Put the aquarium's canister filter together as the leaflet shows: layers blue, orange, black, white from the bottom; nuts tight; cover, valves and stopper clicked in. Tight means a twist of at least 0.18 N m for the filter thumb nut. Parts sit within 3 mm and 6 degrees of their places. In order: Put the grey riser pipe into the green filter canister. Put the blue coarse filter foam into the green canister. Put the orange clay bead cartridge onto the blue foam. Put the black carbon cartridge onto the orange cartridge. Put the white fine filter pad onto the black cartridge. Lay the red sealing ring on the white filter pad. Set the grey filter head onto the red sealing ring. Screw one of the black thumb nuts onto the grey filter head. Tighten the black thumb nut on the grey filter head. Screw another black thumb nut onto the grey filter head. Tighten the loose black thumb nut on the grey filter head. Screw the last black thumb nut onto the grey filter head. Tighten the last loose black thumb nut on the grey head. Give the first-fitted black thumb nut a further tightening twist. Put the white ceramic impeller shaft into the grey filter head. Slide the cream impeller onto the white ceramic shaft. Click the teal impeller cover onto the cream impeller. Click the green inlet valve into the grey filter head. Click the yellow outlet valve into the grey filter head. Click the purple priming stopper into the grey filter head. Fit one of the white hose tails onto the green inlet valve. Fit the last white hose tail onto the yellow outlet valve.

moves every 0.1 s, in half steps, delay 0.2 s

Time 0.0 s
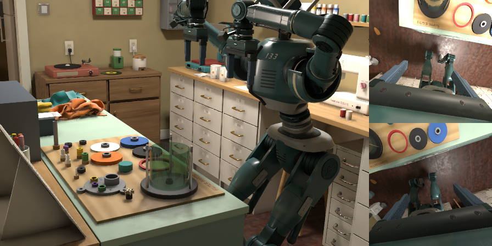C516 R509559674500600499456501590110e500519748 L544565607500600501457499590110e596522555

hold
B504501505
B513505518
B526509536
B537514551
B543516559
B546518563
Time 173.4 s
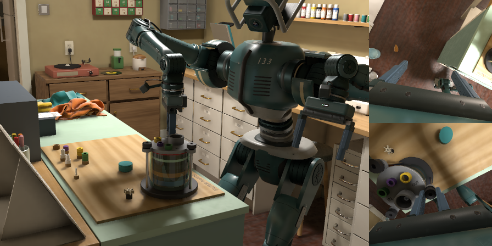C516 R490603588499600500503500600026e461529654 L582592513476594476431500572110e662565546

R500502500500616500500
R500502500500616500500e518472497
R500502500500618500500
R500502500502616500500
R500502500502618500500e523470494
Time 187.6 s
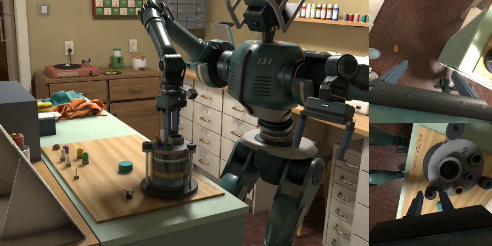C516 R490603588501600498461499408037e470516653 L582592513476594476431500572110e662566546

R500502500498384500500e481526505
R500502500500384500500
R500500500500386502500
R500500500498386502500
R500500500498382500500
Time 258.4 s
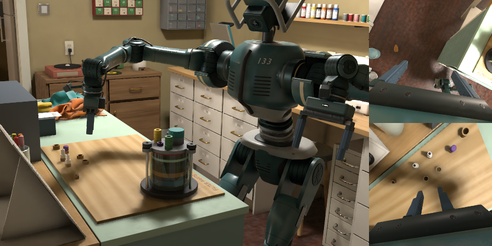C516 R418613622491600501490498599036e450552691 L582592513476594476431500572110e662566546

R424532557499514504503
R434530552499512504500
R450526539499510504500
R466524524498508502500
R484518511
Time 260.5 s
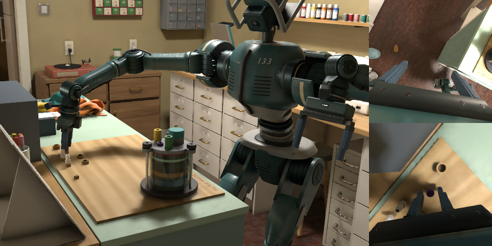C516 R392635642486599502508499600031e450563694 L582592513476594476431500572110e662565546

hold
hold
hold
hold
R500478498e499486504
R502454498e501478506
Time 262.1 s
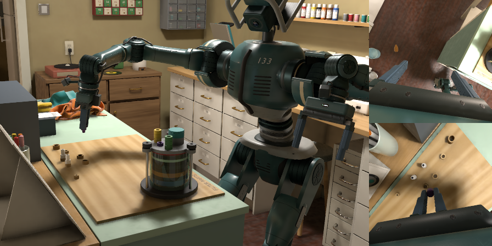C516 R419607620485599502508499600017e450550690 L582592513476594476431500572110e662565546

R578468432
R578468432
R578470432498498500500
R578470432
R576470434
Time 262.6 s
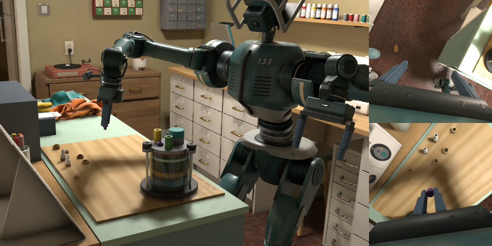C516 R440599601485599502507499600017e451544675 L582592513476594476431500572110e662566546

R578468432
R580468432
R578470432e532474424
R578470432
R578470432
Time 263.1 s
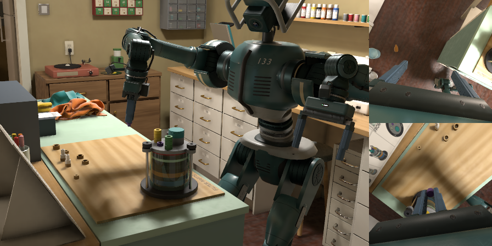C516 R462590583485599502507499600017e457538655 L582592513476594476431500572110e662565546

R573482437
R566496446
R550514459
R532528472
R516534485
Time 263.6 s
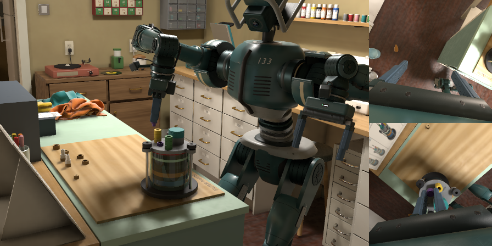C516 R481587567485599502507499600017e468536638 L582592513476594476431500572110e662565546

R505530495
R502518500
hold
hold
R499506504500498498500
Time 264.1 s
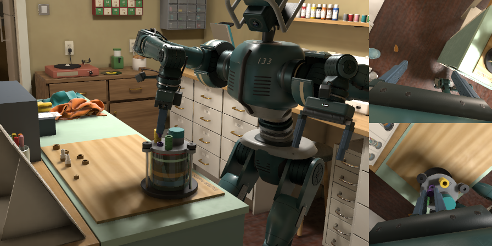C516 R483593565485599502507500600017e468539635 L582592513476594476431500572110e662565546

R499514508501498496500
R499518506
R500516502
R500516500
R500516500
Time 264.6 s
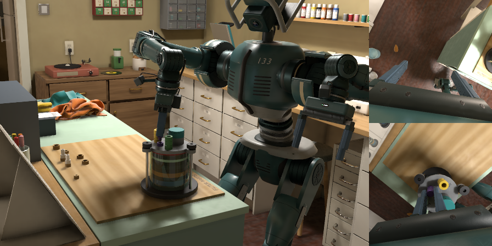C516 R483597566487599502506499600017e467541636 L582592513476594476431500572110e662565546

R500518500
R500522500
R500522500
R500530500
R500532500
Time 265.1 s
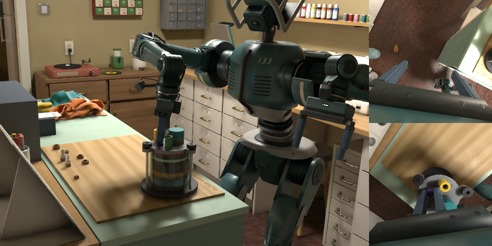C516 R483600566487599501506500600017e467542636 L582592514476594476431500572110e662565546

hold
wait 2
R498518500
R498510500
R498506500
R498500500
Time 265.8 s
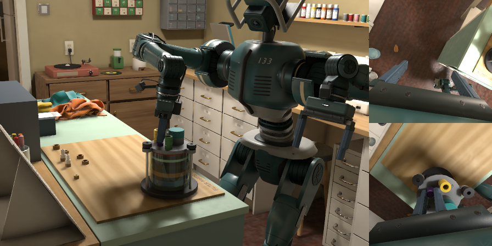C516 R483600566487599501506500600017e467543636 L582592514476594476431500572110e662566546

R498498500
R500496500
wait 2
R498496500500500500510
R498496500500500500507
hold
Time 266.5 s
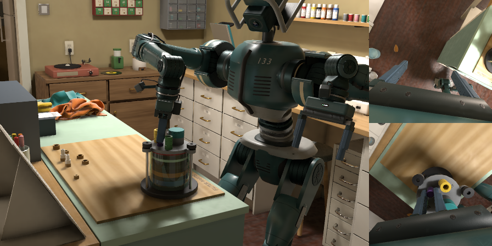C516 R483600566487599501506499600018e467543636 L582592513476594476431500572110e662565546

hold
R502490500
R500470502
R492454503
R481450509500498502500
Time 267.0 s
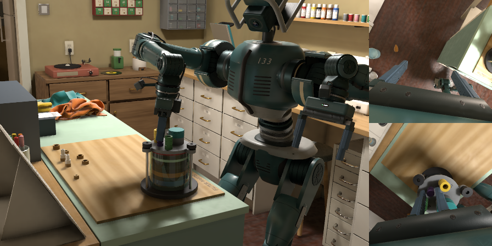C516 R483597566487599502506499600024e467541636 L582592513476594476431500572110e662565546

R465460518500494502500e490476526
R448482527500492502500
R431508536498492502503
R416528544498490502500
R411538547501490504500
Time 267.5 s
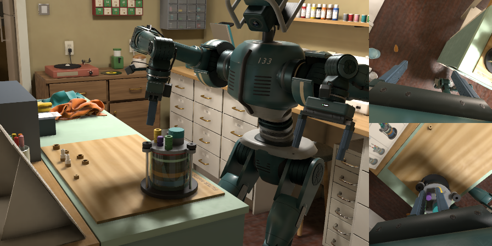C516 R471590572485599500501500600028e462538645 L582592513476594476431500572110e662565546

R411542547501490504500
R413542547499490504504
R411544549499490504500
R411542547499488504500
R411542547501488504500
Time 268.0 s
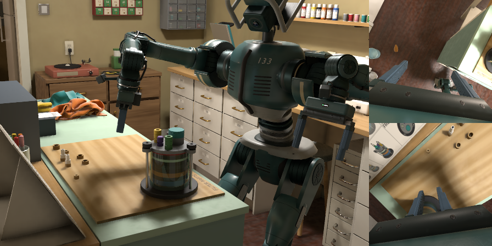C516 R449600584482598498492501600031e455543658 L582592513476594476431500572110e662565546

R411542549501490504503e488520547
R411542549499490504500e489520542
R411542547499490506500e492520538
R411542547501490504500
R415540547501490504503
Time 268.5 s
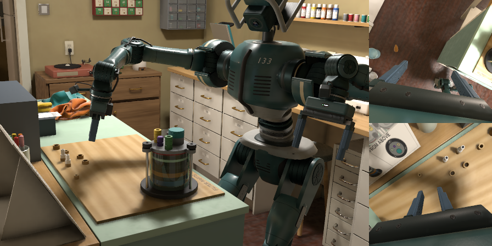C516 R422612598478598495480501598034e450551674 L582592513476594476431500572110e662565546

R422538542499492504500
R441536532499494504500
R461530523501494504500
R482518511
hold
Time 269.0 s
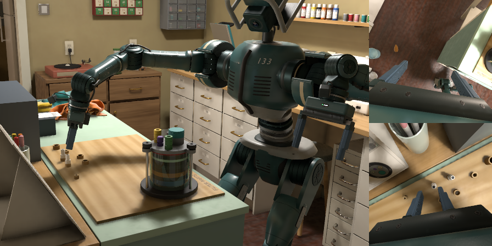C516 R404622608476597493474500596037e449556678 L582592513476594476431500572110e662566546

hold
hold
R500520500500502500497
R498542502
R500546500
R500540500
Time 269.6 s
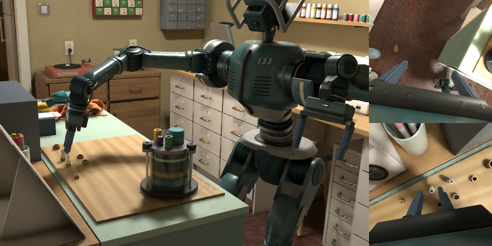C516 R402625609475597493473500596034e449558678 L582592513476594476431500572110e662566546

R500528500
R500520502
hold
hold
hold
